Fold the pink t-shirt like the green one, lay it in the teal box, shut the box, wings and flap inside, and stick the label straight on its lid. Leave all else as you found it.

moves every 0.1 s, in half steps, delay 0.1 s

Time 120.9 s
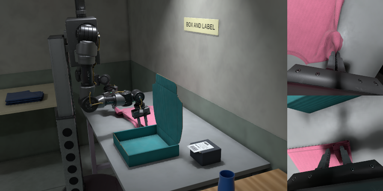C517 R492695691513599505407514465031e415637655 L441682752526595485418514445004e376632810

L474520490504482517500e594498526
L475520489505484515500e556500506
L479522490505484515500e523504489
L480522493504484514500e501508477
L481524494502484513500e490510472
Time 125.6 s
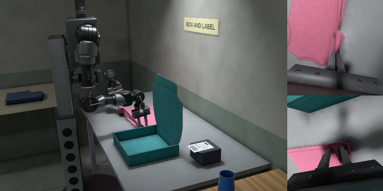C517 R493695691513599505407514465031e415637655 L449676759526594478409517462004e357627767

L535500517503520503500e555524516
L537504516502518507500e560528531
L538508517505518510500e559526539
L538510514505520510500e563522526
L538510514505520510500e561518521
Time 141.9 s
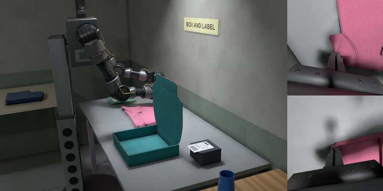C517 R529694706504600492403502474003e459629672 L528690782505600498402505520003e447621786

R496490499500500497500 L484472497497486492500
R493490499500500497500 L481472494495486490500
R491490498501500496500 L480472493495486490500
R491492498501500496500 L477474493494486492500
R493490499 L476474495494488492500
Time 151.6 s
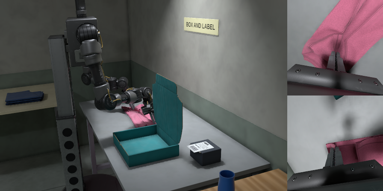C517 R512693701528596496407526475003e441635649 L474691767531595504434524429003e391636802

L492498493
L492498493
L492500493
hold
hold
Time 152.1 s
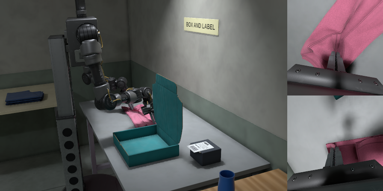C517 R512693701528596496407526475003e441635649 L472690766531595504434524429003e391636804

hold
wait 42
R500500500500500500510 L500500500500500500510
R497500500500500500509 L498500499500500500509
R496500499 L495498496
R494500498 Le498502490
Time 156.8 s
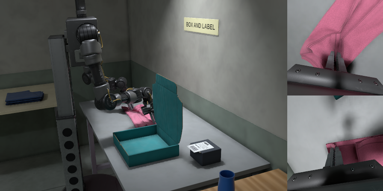C517 R512693701528596496407526475008e441635649 L471691765530595504434524429013e391636804

Le494504473
Le492506464
R500500500500500500512 L498502499500500500512e495504469
R497498500 L497500497e500502484
R494494500 L495496496e509500502
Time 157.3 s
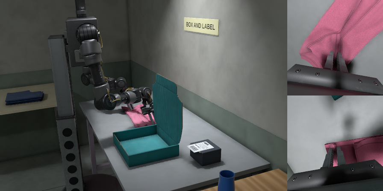C517 R511693701528596496407526475012e441635649 L471690765530595503434523429012e390636798

R494492498 L497492497e515498513
R498490499 L500490500e515498516
R500478500499500502500 L500484500e514498517
R499466502499500504500 L500478500497502500500e510496519
R497458503498500506500 L500470500496504499500e505496518
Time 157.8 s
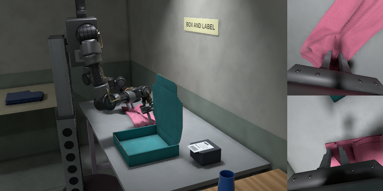C517 R510690701528596495407526475024e441635648 L470688764531595503434524429024e393636801

R495456506498500506500 L500468500494504500500e504498520
R495458509 L500464500493504499500e505498518
R492464509497500503500 L502464501493504499500e504498517
R488470511499498502500 L500464500493506496500
R481472515500496500500e501498498 L500464503494508495500
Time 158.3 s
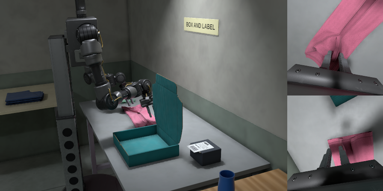C517 R509681702524597494406522475024e444634649 L470681764531595498432521430024e394635805

R470476519500496497500e498498493 L499466504495510493500
R463478524500496497500e505498488 L499464510495512490500
R461482527500496497500e509496487 L501466517495514490500
R457484528500496497500e511496491 L500468521495514490500e437506399
R452486530e509496492 L500472524495512490500e450500381
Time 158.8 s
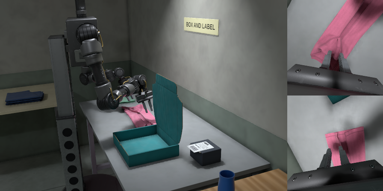C517 R502674707526596494407523472024e445634646 L470671766537592489427521435024e385636800

R451490529501498498500 L499476523497510492500e468496384
R454496529501496498500 L500480524497510492500e489490400
R458498527 L499484523498508493500e500490418
R474500517 L500490516
R491498508500500500500 L499498507501502498500
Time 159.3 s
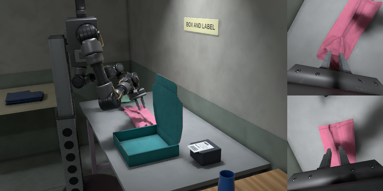C517 R490672715528596496408526469024e448633645 L470664772542589481423525442024e379635772

hold
L500502500500500500500
hold
hold
hold
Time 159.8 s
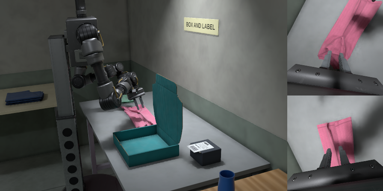C517 R489672715528596495408526469024e448633646 L470664773543588481422525442024e379634770

hold
hold
hold
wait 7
B500500496
B500500483
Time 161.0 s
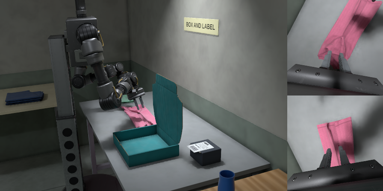C517 R489672716528596496408526469024e448633646 L470664773543589481422525442024e379634770

B500500466
R500500497 L501498496 B500500450
B500500440
B500500435
R498500499 L500500500 B500500437
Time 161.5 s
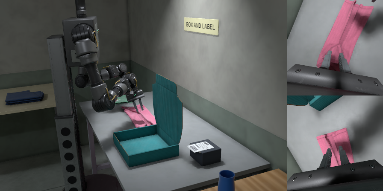C517 R487672702527596492405526482024e437633638 L477664761540589476415525454024e386634772

B500500443
B500500453
B500500469
R500500503
R502500504 L500500503
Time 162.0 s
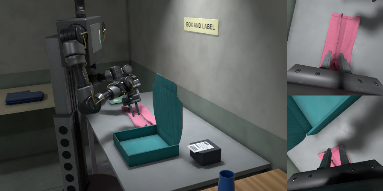C517 R482672684525596487403526500024e421633631 L483664744534589469408525470024e396634772

hold
hold
hold
hold
R500500500500492500500 L505502494503506500500
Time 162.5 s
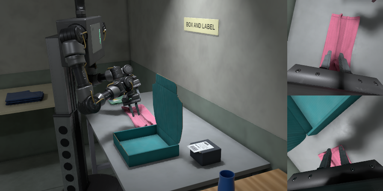C517 R482672684525596486403526501024e421633631 L484664744534589468408525471024e396634772

R500500503498486499500 L509504489507510498503
R499500504497482500500 L515506486510514498500
R500500503497480500503 L515506486510516498500
R500500503497478500500 L514506483510518498500
R499502502497478500500 L514506481510518498500
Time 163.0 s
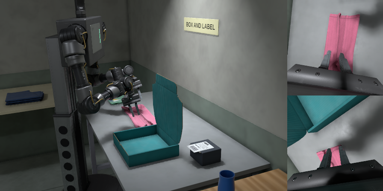C517 R482672685527596488404526489024e420633631 L486665742532590471406528481027e401636779

R497502503497476500500 L516506479511518496500
R499502504497476500500 L517506480511518496503
R500502503497474500500 L517506480513518498500
R502502504498474499500 L517506480513520498505
R499502504497474500503 L518508479513522498500
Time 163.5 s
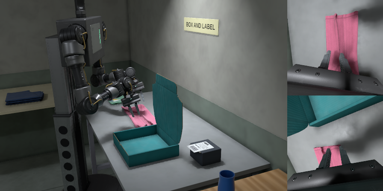C517 R482672685529595492408525469027e417633631 L490667737530592475405531498030e412637787

R500502503496474499500 L517508478513522498500
R499502504496472499500 L517508475513522498500
R502504504497470500500 L518510476513522498503
R502504507497472500500 L518510476513522498500
R500504506497472500500 L518510476514522496500
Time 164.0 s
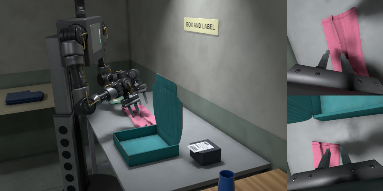C517 R482673686531595496419524447030e414634632 L494670731528594481407532520035e423637788

R500504503496470499503 L517510478513522498500
R500506506496470499504 L517510475511524499500
R500506506496470499500 L515510473510526501500
R502504504497470500500 L517510475510526501500
R500504506497470500500 L517512475509526502500
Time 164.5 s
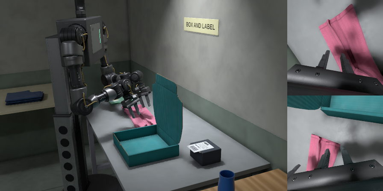C517 R482674688532595501435522428034e409635634 L499672725526595486414530542035e431636784

R500506506497472500500 L516510479507524504500
R502504504498482499500 L510506485504516501500
L505502494e494500492
Le486502498
R500498500500500500500
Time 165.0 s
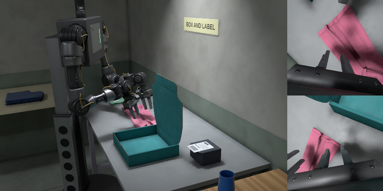C517 R483675689531595505449521416034e405636639 L502674721523596487422526557035e432636778

L497500500e487502494
hold
L497500500499500502500
Le492500485
L498500499
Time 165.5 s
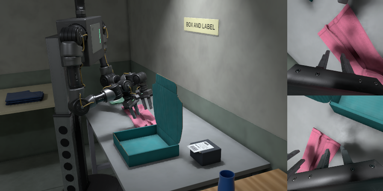C517 R483675689531595505450521416034e405636639 L502674721523596487422526556035e430636777

R499502502497492500500 L504504493502508501500
R500504506496480499500 L510510485506518502500
R502506507496472499500 L517512478509524502500
R503508505496470499500 L517510475509524502500
R503508505493472499500 L517510475509524502500
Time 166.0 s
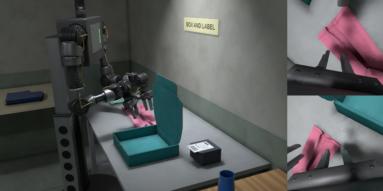C517 R483676689531595507459520411034e404636641 L504676718521597488427523565035e432635773

R502508507491472498500 L515510476509526502500
R503510505491472498500 L515512476509526502500
R503510505494474498500 L514512478507524501500
R505510507494474498500 L514512478506522502500
R503512508494474498500 L513510479506522502500
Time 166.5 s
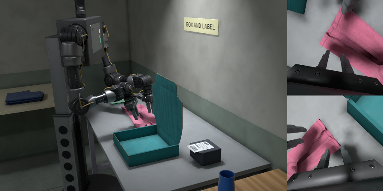C517 R484678691530595508483514403034e404636643 L508679712517598492443517580035e440633767

R505512507493474499500 L514508478507522501500
R505512507494476500500 L513510479509522502500
R505512507496476499500 L513510479506522502500
R502512507494478498500 L511510481506520502500
R503510505494478498500 L509508481506518502500e534484485
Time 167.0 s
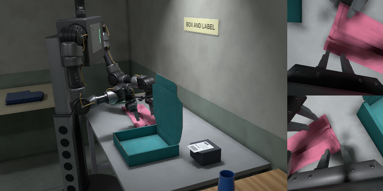C517 R485681693529595510505509401034e405637644 L511682707514599495459510591035e448630763

R505510504496480499500 L510508482507518501500e537482485
R505510507496480499500 L509508484506518502500e533484486
R503510505496482499500 L509508484504516501500
R502506504496488499500 L506504490502510501500
L502502494502506501500
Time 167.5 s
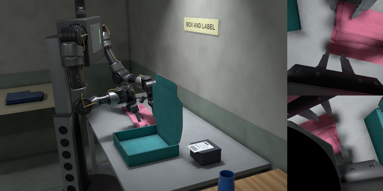C517 R486684694529595511523504403034e408637643 L514684703512599499473504596035e456626759

R500500500500498500500 L501500498500502500500
L500500500
hold
R499500502
R499502502 L500502500
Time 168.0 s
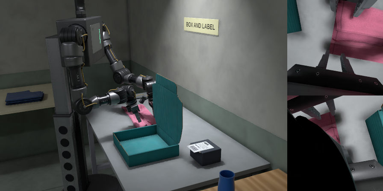C517 R486684694529595511525504403034e408637644 L514684702512599499476504597035e457625758

R499512502 L500512497502500501500
R502522501499500502500 L500522497503500503500
R502526501 L500526497505500504500
R503526503 L501526498505500504500
R500526503500500503500e516496488 L501524496505500504500
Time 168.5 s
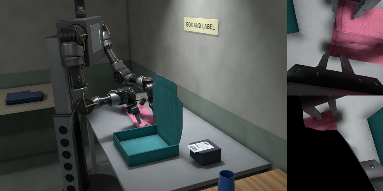C517 R486688694528595511525503403034e411636641 L514688702510599501476502597035e459624758

R500524500e516496490 L500524497
R500518500e509496492 L501518498502500501500
R500514500e504498493 L502512501
R500510503e504498495 L500508500
R499512502e505500494 L499510502
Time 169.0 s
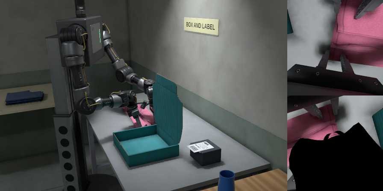C517 R486693695527596511525504403034e414635639 L515693701508600503476499597035e462621756

R500512500e505500494 L499510502
R501510498e504500495 L500508500
Re500498497 L500506500
hold
hold
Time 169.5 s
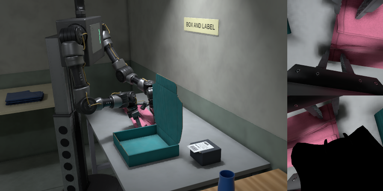C517 R486695695527596510525503403034e415635638 L514694701508600503476499597035e462621756

hold
R499506502500500500497 L499504502500500500497
R497504503500500500494 L499504504500500500493
R499504504 L498504506
R498504506502500501490 L498504509502500501490
R498504506 L498504509
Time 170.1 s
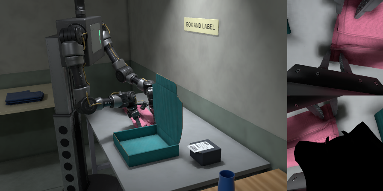C517 R486695695528596510525503403028e415635637 L514694701509600503476500597028e462621756

R498504506502500501496 L498506509502500501497
R498504506
R498504506500500500496 L499504507500500500496
R499504507 L498504509
R499504507500500500496 L498506509500500500495
